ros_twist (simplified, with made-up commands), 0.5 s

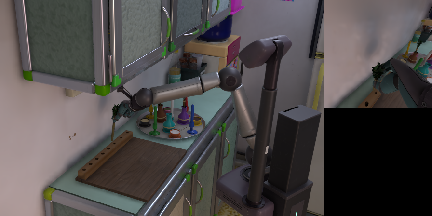R 567 402 174, 36 46 -81, 82 -57 4, 5, tips 15 35 124, 23 56 125, 6 55 126, -10 41 61, -21 40 55. Base. Camera -867 1236 976, 72 -55 -41, -60 -80 3

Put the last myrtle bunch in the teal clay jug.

twist: {linear: {x: -0.010, y: -0.198, z: 0.070}, angular: {x: 0.01, y: 0.00, z: -0.28}}
gripper: {position: 0.000}
thumb: {thumb_x: 0.000, thumb_y: 0.000, thumb_z: 0.000}
index: {index_x: 0.000, index_y: 0.000, index_z: 0.000}
middle: {middle_x: 0.000, middle_y: 0.000, middle_z: 0.000}
ring: {ring_x: 0.000, ring_y: 0.000, ring_z: 0.000}
little: {little_x: 0.000, little_y: 0.000, little_z: 0.000}
cmd_vel: {linear: {x: 0.000, y: 0.000}, angular: {z: 0.000}}
